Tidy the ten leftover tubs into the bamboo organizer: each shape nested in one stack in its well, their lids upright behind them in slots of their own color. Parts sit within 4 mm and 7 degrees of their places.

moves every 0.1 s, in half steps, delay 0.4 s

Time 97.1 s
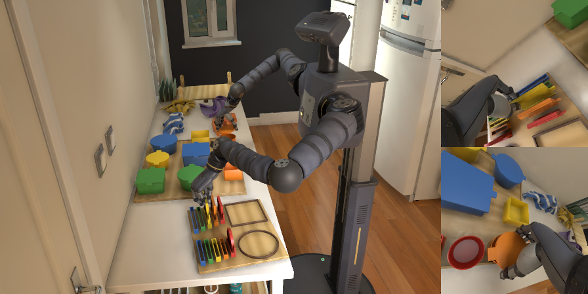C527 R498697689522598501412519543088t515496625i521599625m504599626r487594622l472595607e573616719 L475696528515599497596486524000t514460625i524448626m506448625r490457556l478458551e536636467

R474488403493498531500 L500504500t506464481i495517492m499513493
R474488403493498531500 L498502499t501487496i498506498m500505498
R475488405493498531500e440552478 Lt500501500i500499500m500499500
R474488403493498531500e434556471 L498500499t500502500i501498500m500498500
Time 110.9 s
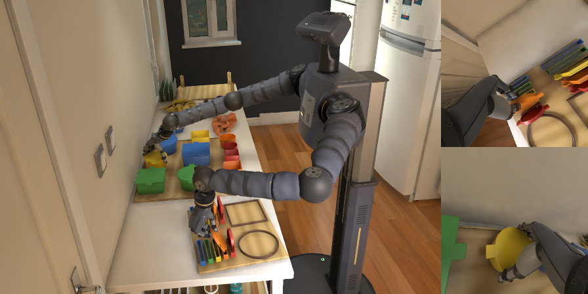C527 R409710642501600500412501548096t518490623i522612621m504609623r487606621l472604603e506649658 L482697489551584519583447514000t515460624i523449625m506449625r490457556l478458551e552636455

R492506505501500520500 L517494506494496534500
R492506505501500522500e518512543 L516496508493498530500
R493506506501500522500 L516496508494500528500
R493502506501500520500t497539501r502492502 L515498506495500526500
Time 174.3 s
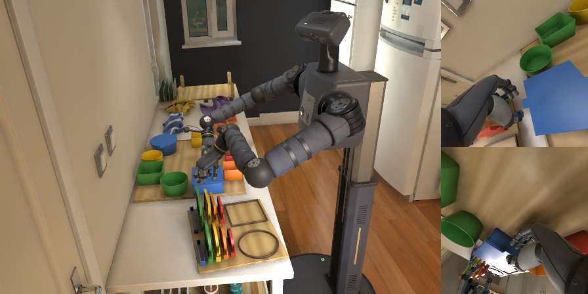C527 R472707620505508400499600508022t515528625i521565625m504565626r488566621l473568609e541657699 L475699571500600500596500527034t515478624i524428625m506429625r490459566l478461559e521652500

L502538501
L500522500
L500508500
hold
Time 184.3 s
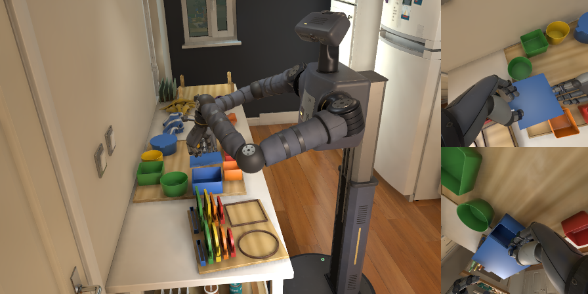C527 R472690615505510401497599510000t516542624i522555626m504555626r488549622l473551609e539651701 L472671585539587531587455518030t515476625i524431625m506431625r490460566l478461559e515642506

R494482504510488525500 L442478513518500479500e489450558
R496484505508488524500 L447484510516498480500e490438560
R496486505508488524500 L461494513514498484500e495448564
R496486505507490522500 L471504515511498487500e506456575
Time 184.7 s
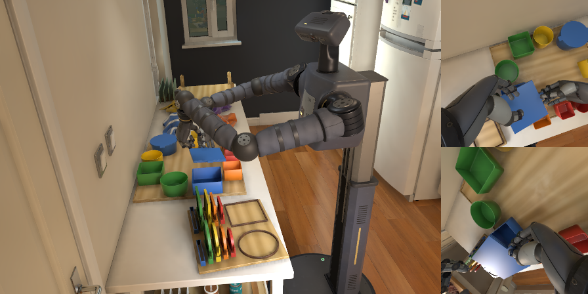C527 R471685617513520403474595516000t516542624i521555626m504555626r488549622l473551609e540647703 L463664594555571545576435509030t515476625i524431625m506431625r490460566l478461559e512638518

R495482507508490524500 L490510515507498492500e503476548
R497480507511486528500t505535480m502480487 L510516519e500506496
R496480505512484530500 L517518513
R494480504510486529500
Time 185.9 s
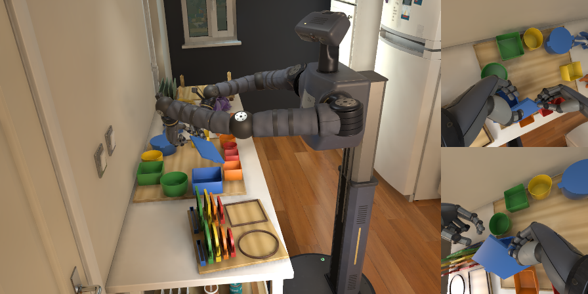C527 R468675622519550416421559517000t516542624i521555626m504555625r488549622l473551609e543641707 L455664600565554554564423499030t515476625i524431625m506431625r490460566l478461559e511626535

L503502503
L513514511505502498500
L525526520508502495500e501522481
L530528522e496518477
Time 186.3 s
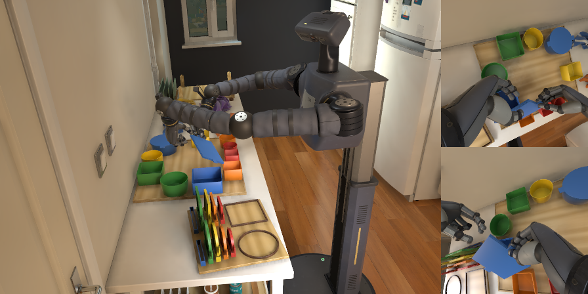C527 R468674622519552417419556516000t516542624i521555626m504555625r488549622l473551609e543641707 L455664600565554554564423499030t515476625i524431625m506431625r490460566l478461559e511626535

L527522521e499512478
L517512513e501508485
L507502505e500500494
R500500500
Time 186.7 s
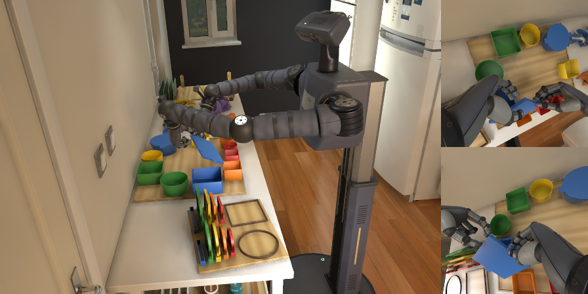C527 R468674622519552416419556516000t516542624i521555626m504555625r488549622l473551609e543641707 L459667603567550555563422496030t515476625i524431625m506431625r490460566l478461559e511629533

hold
hold
Lt500495500i500504500m500504500
Rt503535480i498474485m502479486 Lt500494500i500505500
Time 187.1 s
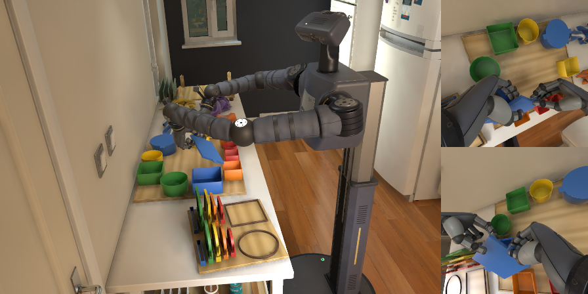C527 R468674622519552416419556516000t516542624i521555626m504555625r488549622l473551609e543641707 L462670606567550555562422496030t515476625i524431625m506431625r490460566l478461559e511631530

Lt500494500i500505500m500504500
Lt500495500i500505500m500504500
Lt500495500i500505500m500504500
Lt500495500i500505500m500504500
Lt500495500i500505500m500505500
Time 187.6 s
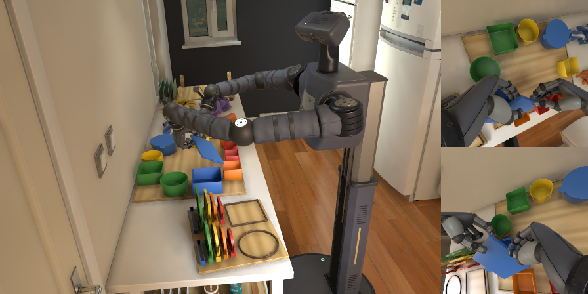C527 R468674622519552416419556516000t516542624i521555626m504555625r488549622l473551609e543641707 L462670606567550555562422496023t515472625i524434625m506434625r490460566l478461559e511630530

Lt500495500i500505500m500504500
Lt500495500i500505500m500505500
Lt500495500i500506500m500505500
Lt500495500i500505500m500505500
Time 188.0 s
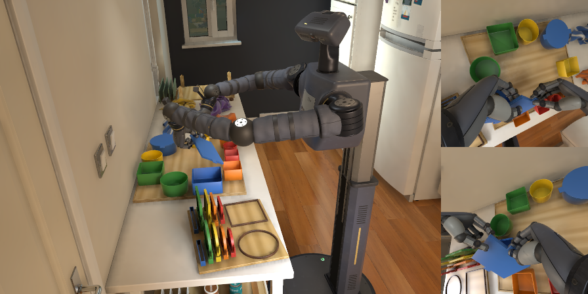C527 R468675622519552416419556516000t516542624i521555625m504555625r488549622l473551609e543641707 L462670606567550555562422496012t515466625i524440625m506438625r490460566l478461559e511630530

Lt500499499i500501499m500505500
Lt500489497i498506498m500503499r500500499
Lt503472488i496514494m499510494r500500497l501500498
Lt505458476i494521490m499517488
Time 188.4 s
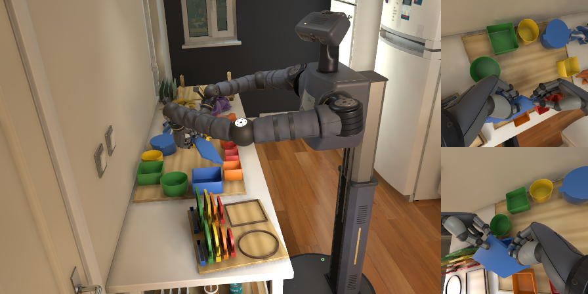C527 R468675622519552416419556516000t516542624i521555625m504555625r488549622l473551609e543641707 L462670606567550555562422496002t515461625i524445626m506444625r490460566l478461559e511630530

Lt507456472i494523488m499520487r500500497l501500497
Lt507456472i493523488r500500497
Lr500500497l500500498
Lm499519488r500500497l500500498
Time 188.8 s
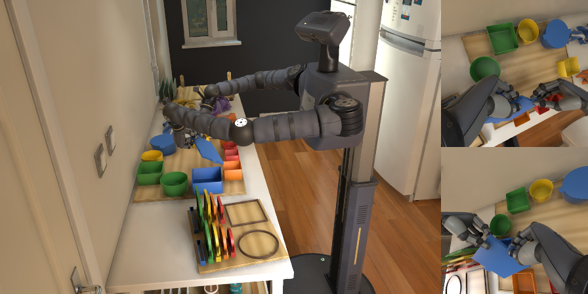C527 R468674622519552416419556516000t516542624i521555625m504555625r488549622l473551609e543641707 L462670606567550555562422496000t515460625i524447626m506446625r490460565l479461559e511630530

Li493523488r500500497l500500498
hold
Lr500499497l500499498
hold
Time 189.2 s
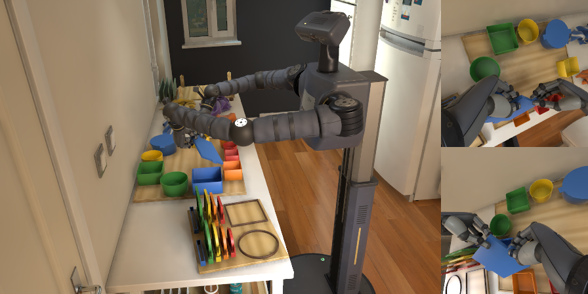C527 R468674622519552416419556516000t516542624i521555625m504555625r488549622l473551609e543641707 L462670606567550555562422496000t515459624i525447626m505447625r490460562l479461556e511630530

hold
Rt501519492i499486494m501488493 Lr499499499l500499498
Rt501500500i500499500m500499500
Rt500498500i500501500m500502500r500502500l500502500
Rt500498500i500503500m500503500r500503500l500503500 Lr500499499l500499499
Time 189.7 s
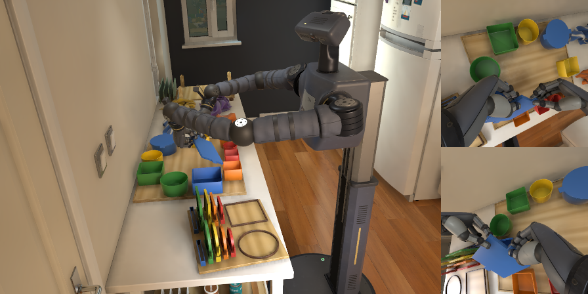C527 R468674622519552416419556516000t516542624i521555625m504555625r488549622l473551609e543641707 L462670606567550555562422496000t515459624i524447626m507447625r490459558l479460553e511630530

Rt500497499i500503499m500504499r500505500l500505500
Rt500491500i500508500m500507500r500508500l499511500
Rt500486500i500511500m500509500r500513500l500512500
Rt500490500i500507500r500510500l500509500
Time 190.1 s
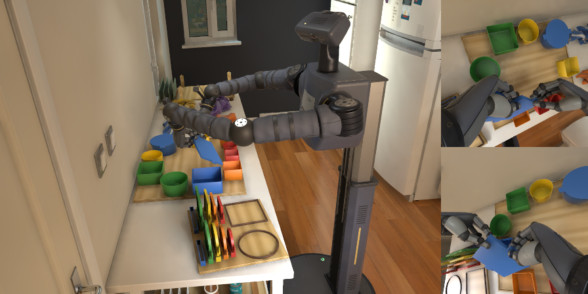C527 R468674622519552416419556516002t516540624i521557626m504556626r488549622l473552609e543641707 L462670606567550555562422496000t515459624i524447626m507447625r490459557l478459551e511630530

Rr500510500l500508500
Rt500499500
hold
hold
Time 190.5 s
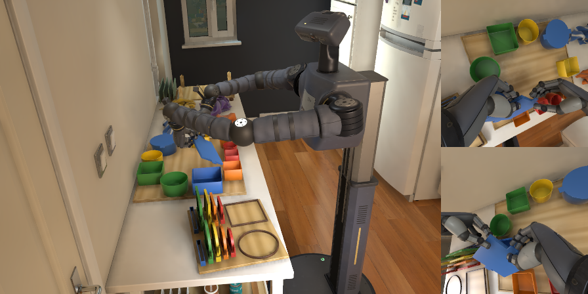C527 R468674622519552416419556516020t515530624i521566625m503564625r488560622l473563609e543641707 L462670606567550555563422496000t515459624i524447626m507447625r490458556l478458551e511630530

hold
R496486522
R487476546502500501500t500496500i500504500m501505500r500504500l500504500 L500498496
R470484564512500502500t500487500i500513500m501513500r500512500l500513500 L497492473e496488477
R455504571524500505500t500479500i500521500m500521500r500520500l499520499 L490482447496502500500e497470463
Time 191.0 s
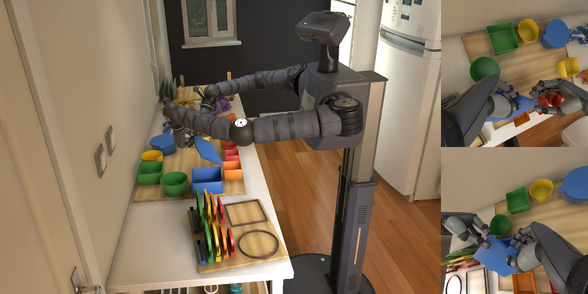C527 R468674622519552416419556516025t515527624i521567625m503567625r488567622l472569609e543641707 L462670606567550555563422496000t515459624i524447626m507447625r490458556l478458551e511630530

R443520568532502506500t500474500i500525500m500524500r500520501l499522497 L477472423485506505500e495454473
R435532565536504507500t500475500i500525500m500526500r500526500l500521494 L471462412477512511500e496446488
R434536567538504508500t500473495i500526495m500523497r500527496l501520490 L467458411472514513500e500444500
R436538568538502506500t500478492i500525488m500525491r500525492l501520487 L469458412470514512500
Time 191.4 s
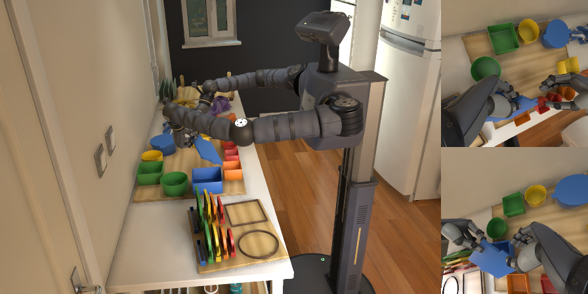C527 R464672631518555418418555518033t515523624i521571625m504571625r488572622l472574610e544638709 L461669604567550555563422496000t515459624i524447626m507447625r490458556l478458551e511629528

R434538567538502508500t500477487i500524484m500525485r500524486l498522481e460498475 L469458412468514512500
R433538565540502508500t498481486i500518486l497515486 L467462411468514512500
R433538565540504508500i500511490m500513490 L468478409469514514500
R433540565540504508500t500493493r500507494 L470500410469514514500
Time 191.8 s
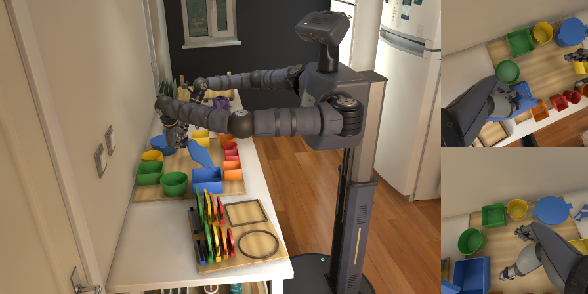C527 R450678646514574434416544532096t515491624i521605625m504603625r488603622l472602604e538639705 L455662585566562542568426503000t515459624i524447626m507447625r490458556l478458551e510619524

R433540565540502508500i500502498l499504495 L471532417472512511500
R434540563540502508500t501499499 L476558431478510509500
R436538564538504508500 L484574445483508506500
R440536559535502509500 L495576457487506506500
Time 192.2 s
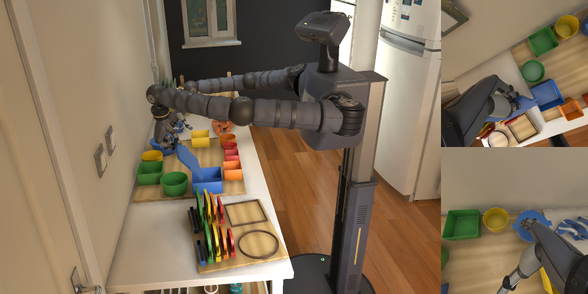C527 R436687662509590458415529544096t514466609i521628609m504627611r488626608l470621588e529639698 L448655565563576519575435512000t515459624i524447626m507447625r490458556l478458551e510610527

R451528546529502509500 L501572468
R467520531521502506500 L506566477
R483510517 L508556484
R495504507504500501500 L508544490
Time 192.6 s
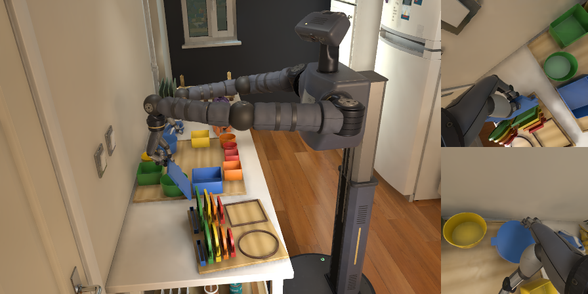C527 R422696677504599484415512551096t515464606i521630607m504631608r488631604l470624585e520641689 L443666549558581501580442516000t515459624i524447626m507447625r490458556l478458551e510614524

L504524495
hold
hold
hold
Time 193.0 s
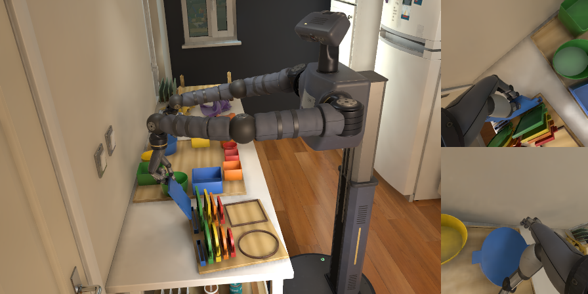C527 R414701685501600499415501553096t515464606i521630607m504631608r488631604l470624585e515642681 L444681543557582498581444517000t515459624i524447626m507447625r490458556l478458551e510622517

hold
hold
hold
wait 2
L502500501496498500500
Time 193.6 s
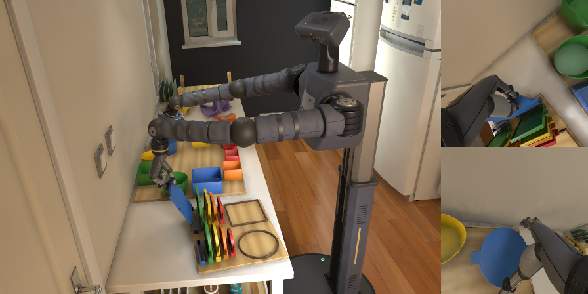C527 R414701685500600500415500553096t515464606i521630607m504631608r488631604l470624585e515642681 L444684542557582498581444517000t515459624i524447626m507447625r490458556l478458551e511623515

L502500501494494500500
L504506500
L509514499
L511516500
R501498498 L508514501
L506512500
L506510502e502494494
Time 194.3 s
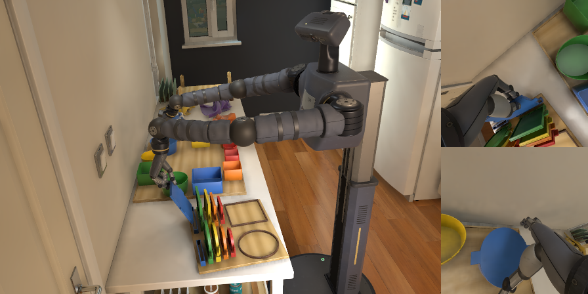C527 R414701685500600500415500553096t515464606i521630607m504631608r488631604l470624585e515642681 L445685542557582497581445520000t515459624i524447626m507447625r490458556l478458551e510624516

Le501494498
L504506501
hold
hold
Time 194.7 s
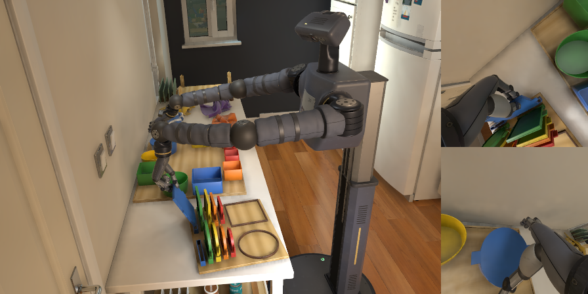C527 R414701685500600500415500553096t515464606i521630607m504631608r488631604l470624585e515642681 L446688542557582497581445520000t515459624i524447626m507447625r490458556l478458551e511625514

hold
L503500497500492500500
L502496494500486500500
L498498493500490500500
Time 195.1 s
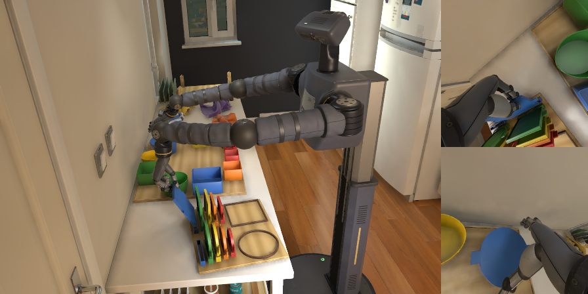C527 R414701685500600500415500553096t515464606i521630607m504631608r488631604l470624585e515642681 L446688542557582497581445520000t515459624i524448626m507447625r490458556l478458551e511624513

L495500496499496502500
L496502500499498504500
L499500502498498506500
L509496503498500512500
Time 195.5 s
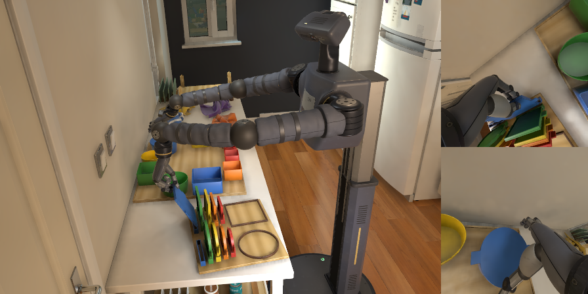C527 R414701685500600500415500553096t515464606i521630607m504631608r488631604l470624585e515642681 L446688542557582501580445525000t515459624i524447626m507447625r490458556l478458551e511624512

L519490507495502519500
L529488509492502527500
L534490511493504531500
L538494512495504530500
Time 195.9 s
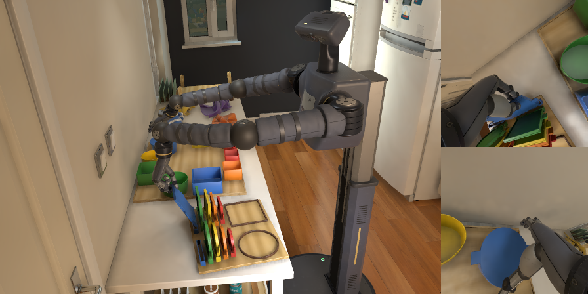C527 R414701685500600500415500553096t515464606i521630607m504631608r488631604l470624585e515642681 L446688542554584501581448527000t515459624i524447626m507447625r490458556l478458551e511624512

L537496514498504529500e521480450
L536498513500506528500
L532500512503506527500
L522502510508504520500
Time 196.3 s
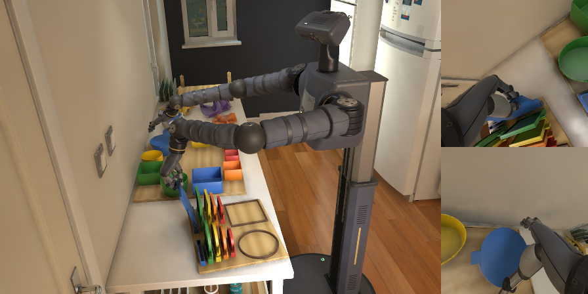C527 R414701685500600500415500553096t515464606i521630607m504631608r488631604l470624585e515642681 L452687544535594495591468527000t515459624i524448626m507447625r490458556l478458551e514620498

L514502507511502511500
L507502498515502506500
L503502491518500504500t508457473r500499500
L504502482518500504500
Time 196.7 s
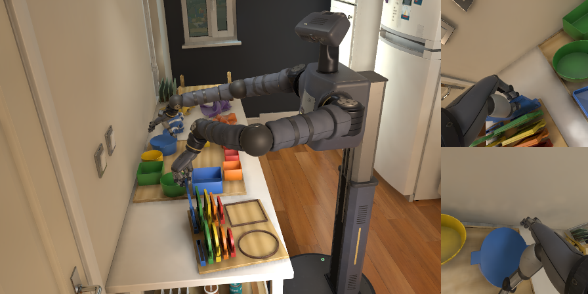C527 R414701685500600500415500553096t515464606i521630607m504631608r488631604l470624585e515642681 L458686546514599495596487524000t515459624i524447626m507447625r490458556l478458551e518618489

L505504481516500504500
L505504487
L503504493500500500500
L500504500494500498500
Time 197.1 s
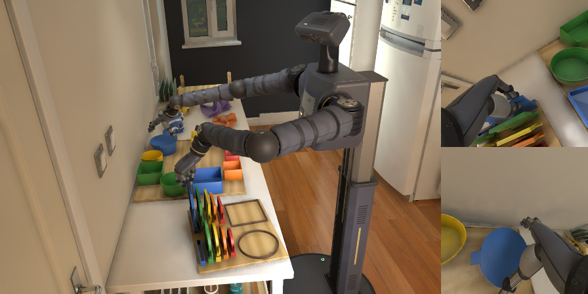C527 R414701685500600500415500553096t515464606i521630607m504631608r488631604l470624585e515642681 L459687546510599506597489522000t515459624i524447626m506447624r490458556l478458551e522620482

L499504502494500498500
L500502500496500500500
hold
hold
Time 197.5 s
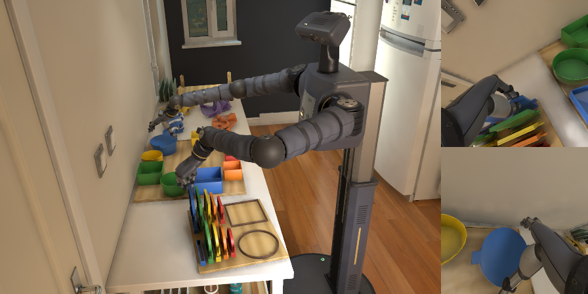C527 R414701685500600500415500553096t515464606i521630607m504631608r488631604l470624585e515642681 L460688543509599510597489521000t515459625i524447626m507447624r490457556l478458551e525621477

hold
hold
L500502504495500496500
L500506506490498492500
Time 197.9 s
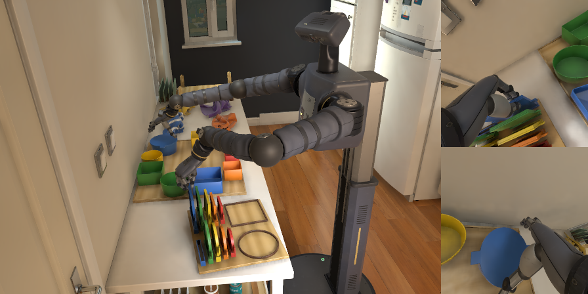C527 R414701685500600500415500553096t515464606i521630607m504631608r488631604l470624585e515642681 L460688543509599507597490522000t516459625i524447626m507447624r490457556l478458551e524621479

L500506504493498491500
L501506503496500492500
L500504500
L501504498t506466481i495517492m498515491
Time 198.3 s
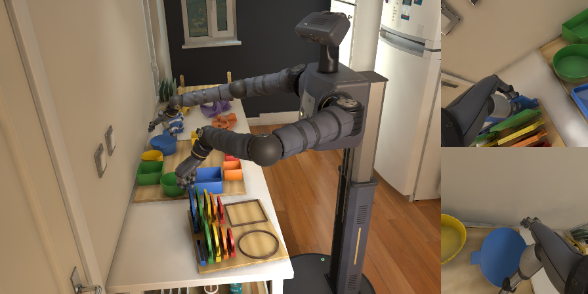C527 R414701685500600500415500553096t515464606i521630607m504631608r488631604l470624585e515642681 L460689543511599504597488522000t516459625i524447626m507447625r490457556l478458551e524621479

Lt502487496i498506498m499505498
Lt500501500i499499500m500499500
L498502499t499502500i499498500m500498500
Lt500502499i500496500m500497500
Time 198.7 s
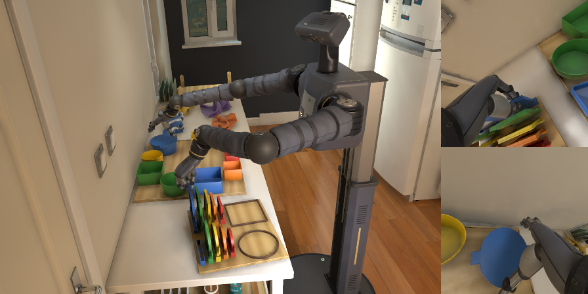C527 R414701685500600500415500553096t515464606i521630607m504631608r488631604l470624585e515642681 L460690544515599502596485523000t516459625i524448626m507447625r490457556l478458551e522621482

L497502501t500503499i500495500m500496500
L498500499t500507499i499492500m500492500r500501502l500502504
L498498499t500505500i499495500m500495500r500502506l500501503
Lm500498500r500501504l501502506
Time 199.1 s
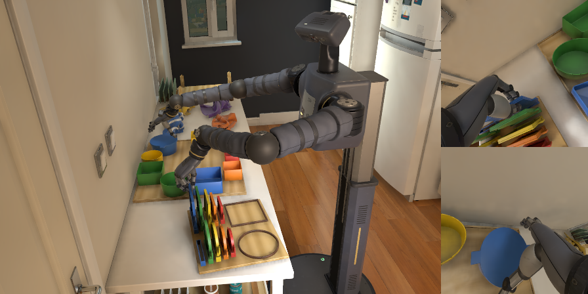C527 R414701685500600500415500553096t515464606i521630607m504631608r488631604l470624585e515642681 L460690543515599502596485523002t515462625i525446626m507445625r490457556l478458551e522621482

L500494500r500501503e500492500
L500490500r500500502l500500503e501486498
L500482500l500500502
L502474501r500500502l500500502
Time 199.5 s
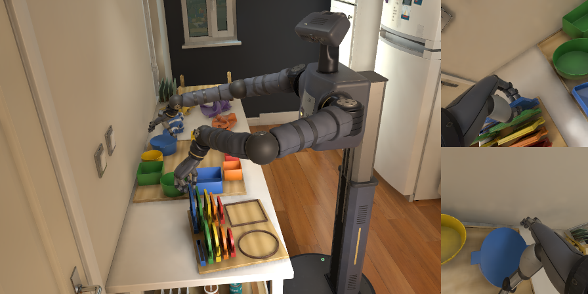C527 R414701685500600500415500553096t515464606i521630607m504631608r488631604l470624585e515642681 L459690543515599502596485523014t515468624i524439626m507439625r490459560l478459554e522621483

L502456501501502498500r500500502
L502446505501506498500t500504500i500496500m499495501r500500502
L504460523500518500500t500506500i500494500m499493501r500500502l501500501
L508482541498530499500
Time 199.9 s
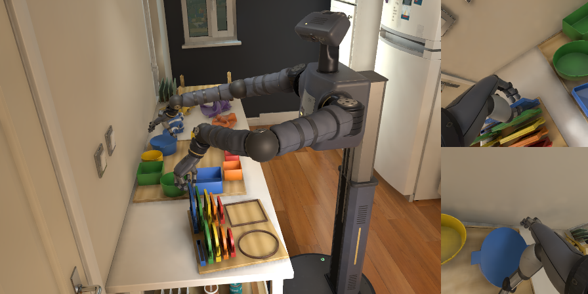C527 R414701685500600500415500553096t515464606i521630607m504631608r488631604l470624585e515642681 L459687543515599502596485523014t515468624i524439626m507439625r490459562l478460558e521619483

L509498550499536497500m500497500l501501501
L509504550501536498500r500501501e492498516
Re499496502 L510506548501536498500
L510502548498536499500
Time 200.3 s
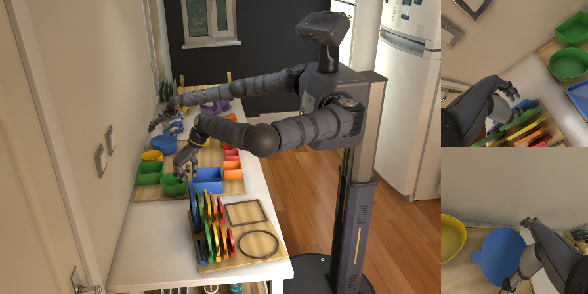C527 R414701685500600500415500553096t515464606i521630607m504631608r488631604l470624585e515642681 L460679547516599500598484513022t515472624i524435626m506434626r490459565l479460559e522615482

L512504549500538500500
L512508549501538498500
L510508548501536498500
L509508550499536497500
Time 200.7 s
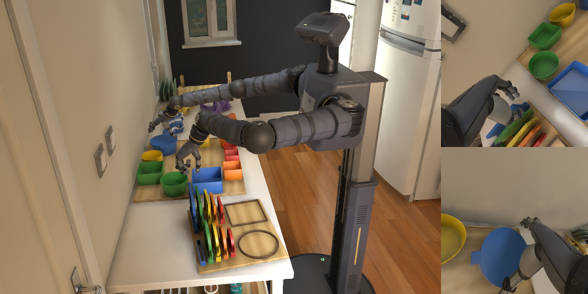C527 R414701685500600500415500553096t515464606i521630607m504631608r488631604l470624585e515642682 L462679557517598495598483486026t515474624i524433626m506433626r490460566l479461560e520615486

L510512548499536497500
L512514549500536500500
L512514549500536500500
L510514548501538498500
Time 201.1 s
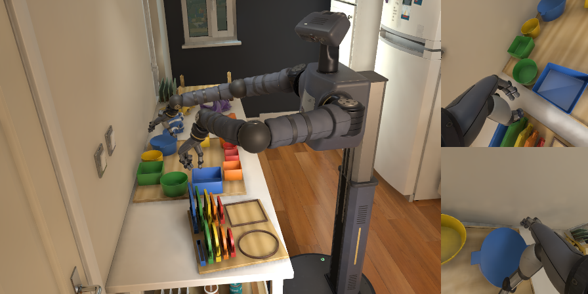C527 R414701685500600500415500553096t515464606i521630607m504631608r488631604l470624585e515642681 L464681568516598490590482460026t515474624i524433626m506433626r490460566l479461560e517616491

L510518548501538498500
L510520548501536498500
L512522549498536499500e492516540
L512524547498536499500e493518542
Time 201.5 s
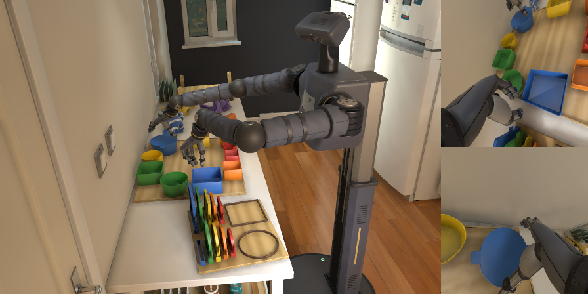C527 R414701685500600500415500553096t515464606i521630607m504631608r488631604l470624585e515642681 L466683579513598485575480437026t515474624i524433626m506433626r490460566l479461560e514620498

L512524549501536498500e495520543
L512526549501538498500
L510526548500538500500
L510526547500536500500
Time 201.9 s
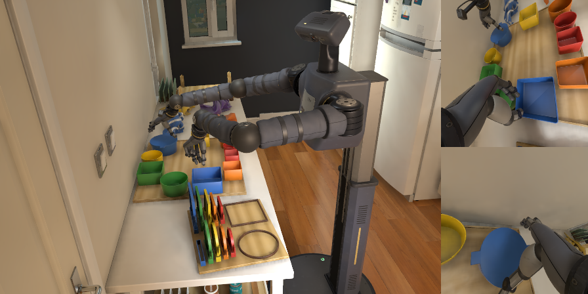C527 R414701685500600500415500553096t515464606i521630607m504631608r488631604l470624585e515641681 L468688589510598481554479419026t515474624i524433626m506433626r490460566l479461560e512624507

L510526547501536498500
L511524545499534497500
L509518533500526500500
L507512522500518500500
